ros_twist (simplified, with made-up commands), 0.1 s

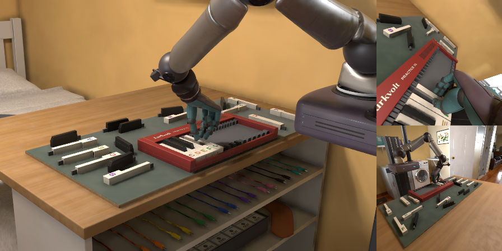R 439 139 61, -4 0 -100, -3 -100 0, 11, tips 15 32 125, 24 58 125, 7 59 125, -10 40 65, -21 39 59. Base. Camera -356 1037 496, 65 -69 -32, -72 -69 3

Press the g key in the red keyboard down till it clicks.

twist: {linear: {x: 0.011, y: 0.021, z: 0.000}, angular: {x: 0.01, y: -0.09, z: 0.09}}
gripper: {position: 0.003}
thumb: {thumb_x: 0.001, thumb_y: 0.020, thumb_z: 0.002}
index: {index_x: 0.000, index_y: -0.019, index_z: 0.000}
middle: {middle_x: 0.000, middle_y: -0.016, middle_z: 0.000}
ring: {ring_x: 0.000, ring_y: 0.000, ring_z: 0.000}
little: {little_x: 0.000, little_y: 0.000, little_z: 0.000}
cmd_vel: {linear: {x: 0.000, y: 0.000}, angular: {z: 0.00}}
